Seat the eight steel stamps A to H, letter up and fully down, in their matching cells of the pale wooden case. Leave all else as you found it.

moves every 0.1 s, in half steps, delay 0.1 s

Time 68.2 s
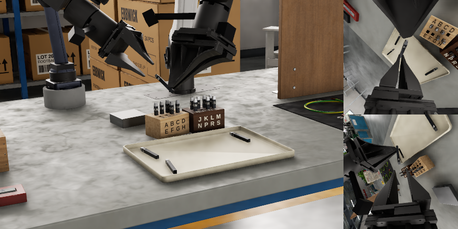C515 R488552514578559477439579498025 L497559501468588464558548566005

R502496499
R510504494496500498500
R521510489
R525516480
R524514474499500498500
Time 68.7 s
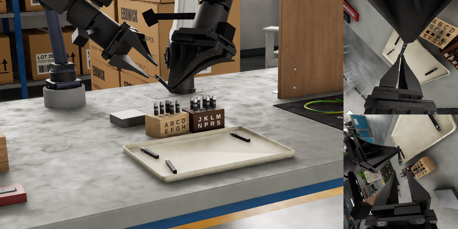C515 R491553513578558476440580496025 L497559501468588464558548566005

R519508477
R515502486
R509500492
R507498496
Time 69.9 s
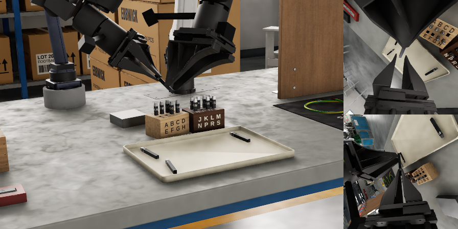C515 R493555509578557476440580497005 L498559501469588464558548566025

hold
L500494500
L510492496
L516490492501502502500
L520490487
L517496489
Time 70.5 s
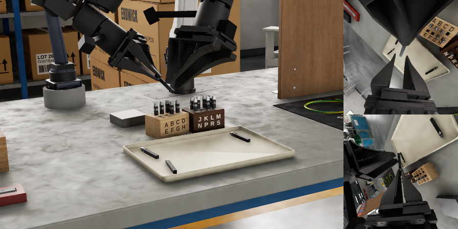C515 R493555509578557476440580497005 L499558501468588464558548566025

L510500496
hold
hold
hold
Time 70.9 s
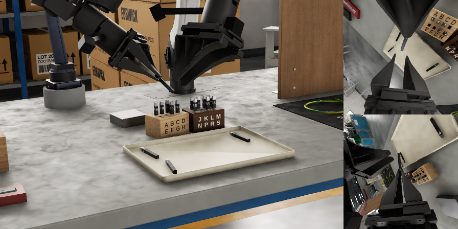C515 R493555509578557476440580497005 L501557499468588464558548566025

L504500507500504496500
L511496517496510490500
L523494530494520483500
L527492544490532473500
L538490554489544462500
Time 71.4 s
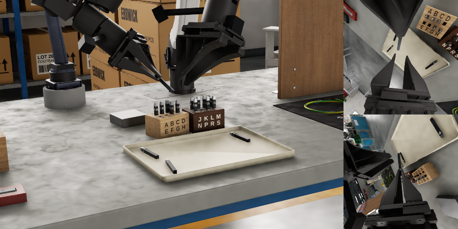C515 R493555509578557476440580497005 L503557502471589465565545561025

L544488564486550455500
L548490569484556451500
R501498497 L550494573483558449500
R491498494506502501500 L538496566485558448500
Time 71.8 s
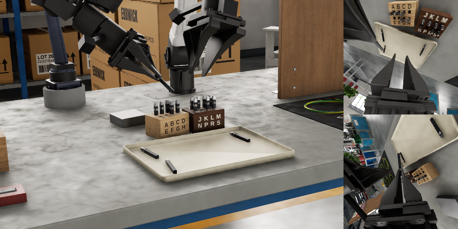C515 R493555509578557476440580497005 L511555514485592464591527531025

R477498489515506505500 L523496556485558448500
R453494477527510509500 L504494545486560450500
R437486471538514512500 L491494534486558450500
R438486472546518514500 L478492525486558450500
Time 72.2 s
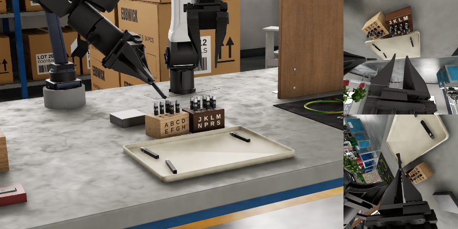C515 R488556507574563479436577506005 L516555525501590457599495490025

R452490483553520517500 L467492523485558448500
R475492497554520518500 L462492519483558449500
R494490509554520518500 L461492517483558449500
R514492522555520520500 L459492518485558448500
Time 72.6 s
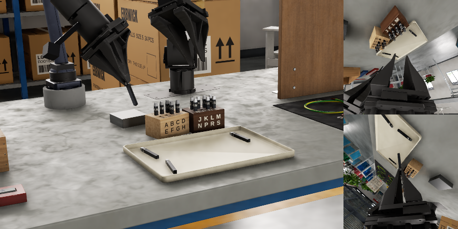C515 R479555503564576494431561538005 L510553529511583445581460456025

R529494532555520520500 L458492516485556448500
R540494539554520518500 L457492517485558448500
R543494539549518519500 L458494519485558448500
R541494536544516518500 L458492519484556451500
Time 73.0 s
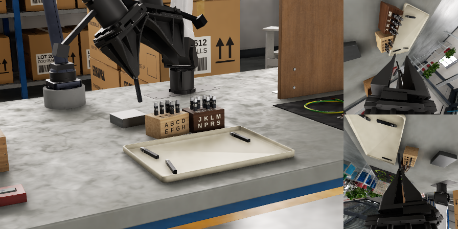C515 R483554509555582516432533565005 L502552532513572432540433437025

R538496528537514515500 L458492516485554453500
R531502523531512512500 L463492513486548459500
R524508520525510510500 L471494511490538464500
R516516514516506507500 L479496508491526475500
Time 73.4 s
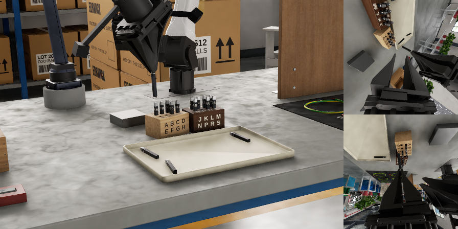C515 R491553515549581532436508577005 L493551535507562422493422438025

R510520508508502502500 L486498504495518484500
R503516501 L494498501
L498498501498504497500
hold
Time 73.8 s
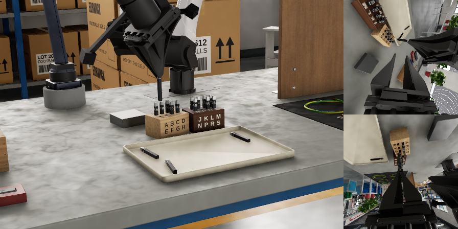C515 R493556517548580536438501579005 L490550536504558419476422443025

hold
R501508502
R501516502500500500500
R500524500
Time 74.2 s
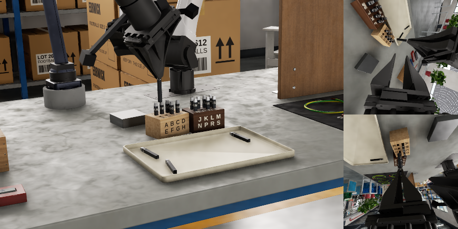C515 R493556517548580536438501579005 L490550536504558419475422443025

R500524500
R502516499
R502510499
hold
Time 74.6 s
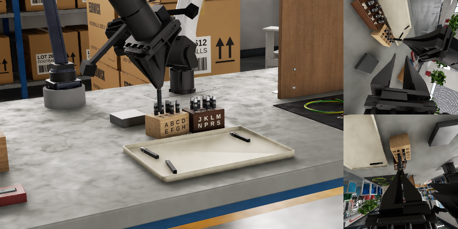C515 R493561517547580536438501579005 L490550536504558419475422443025

hold
hold
R501504502
R502510503
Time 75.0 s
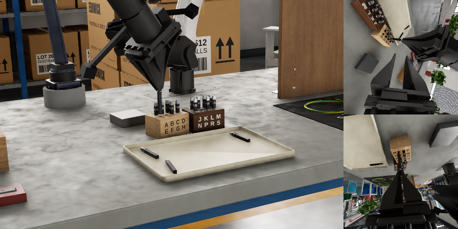C515 R493562517547580537438501579005 L490550536504558419475422443025

R501516502
R501514502
R500512500
R500506500
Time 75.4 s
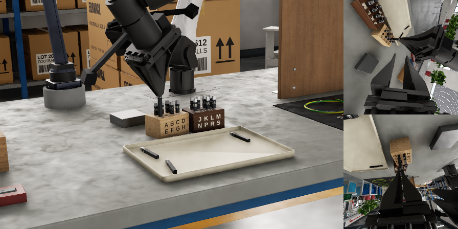C515 R493565517547580537438501579005 L490550536504558419475422443025

R502500503
hold
hold
R500508500
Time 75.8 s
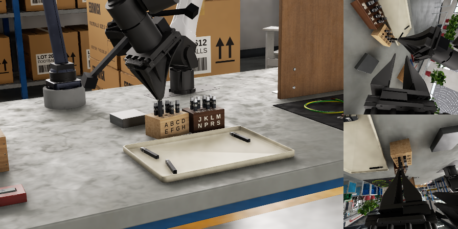C515 R493566517547580537438501579005 L490550536504558419475422443025

R501520502
R500526504500500500500
R501526502
R502522499
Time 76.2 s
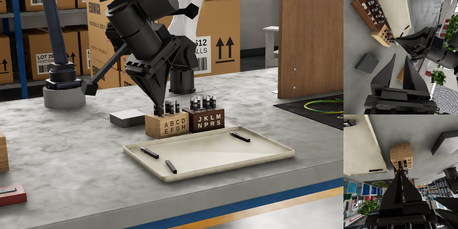C515 R493570518547580537438501579005 L490550536504558419475422443025

R502518499
R502514503
R501510502501500502510
R500508500501500502508
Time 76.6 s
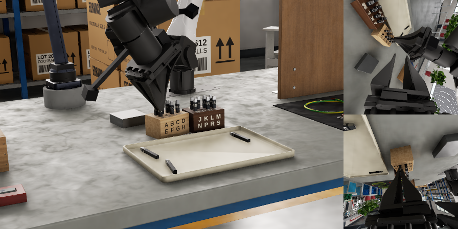C515 R493572517548580536438501579005 L490550536504558419475422443025

hold
hold
R501504502
R501486502500500500500
R502464499500502500500
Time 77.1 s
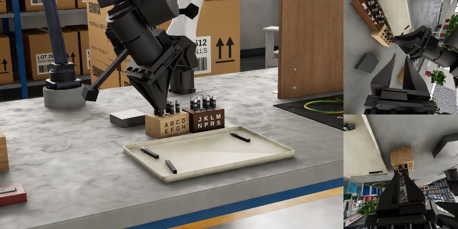C515 R493572518548580537438501579013 L490550536504558419475422443025

R500452488500510500500
R499448479499522503500
R497464469501540509500
R500480455503556512512
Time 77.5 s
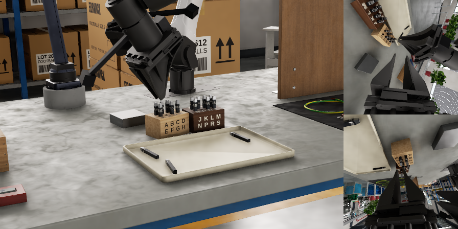C515 R493565515549581532446499584013 L490550536504558419475422443025

R497490443504568514500
R499494437505574516500
R499500437505574516500
R498506440504576518500
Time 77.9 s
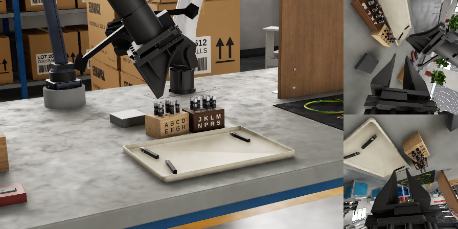C515 R493562504551585511490493599025 L490550536504558419475422443025

R495506442504576518500
R494504440504576518500
R490506443505574516500
R490512445505572516500
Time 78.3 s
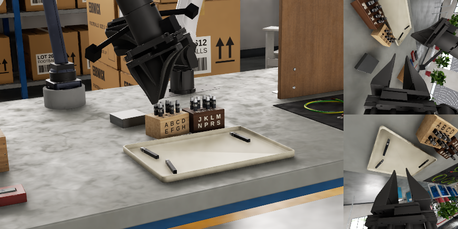C515 R492563493541591490541492591025 L490550536504558419475422443025

R491528456505566516500
R495544465502558515500
R494560478503548512500
R493566485502538511500
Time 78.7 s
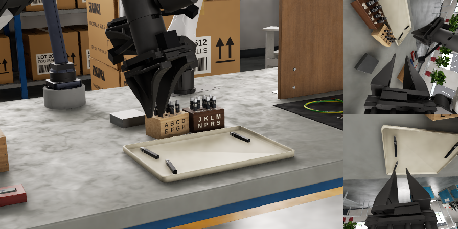C515 R491569485525594478575496565025 L490550536504558419475422443025

R495558491503528508500
R497544495500518504500
R496526498
R495516496501504502500
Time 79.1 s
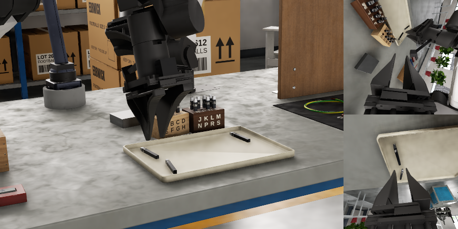C515 R490578484518595475585498552025 L490550536504558419475422443025

hold
hold
R501508497
R501516497
R501524497
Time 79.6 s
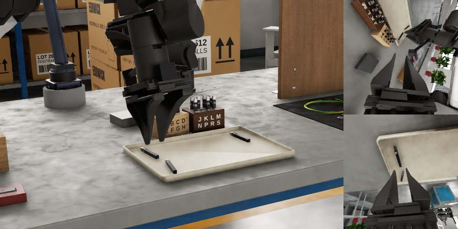C515 R490579484517595475585498552025 L490550536504558419475422443025

R498530497
R498528497
R499522498
hold
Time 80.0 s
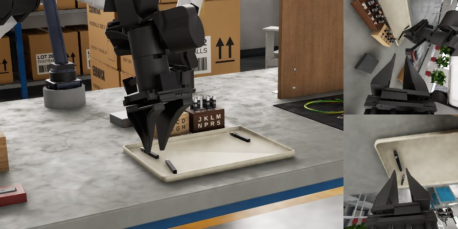C515 R490583484517595475586498552025 L490550536504558419475422443025

R498508497500500500475
hold
hold
hold
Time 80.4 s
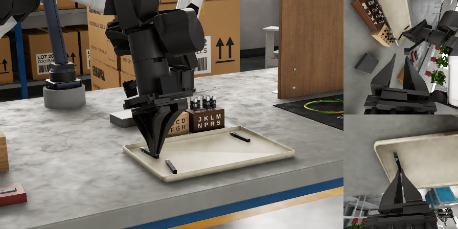C515 R490584484517595475585498552005 L490550536504558419475422443025

R499502498 L498498497
R500488500 L492498484
R499472503504502500500 L482500464500500500500
R500454512515504493500 L473500437
R505444527526506489500 L468500418
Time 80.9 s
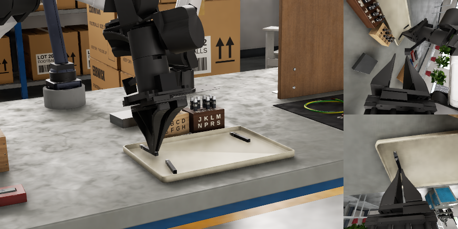C515 R490582484517596476586498551005 L489550534504558419475422443025

R506436543538508486500 L471500426
R508428551543508483500 L476502446
R507432557547510480500 L487500471
R503442557551510483500
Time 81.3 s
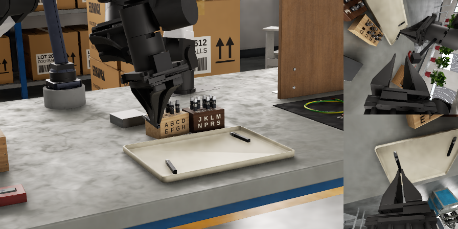C515 R491570491525597497587479545005 L484551521504558419475422443025

R504444552546510483500
R506446543539508483500
R506456532527506486500
R504468521517504489500
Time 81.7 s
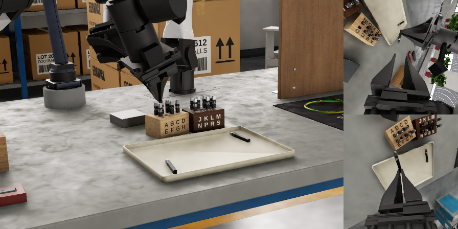C515 R492561501536590524586458530005 L483551519504558419475422443025

R502480511510502494500
hold
hold
hold
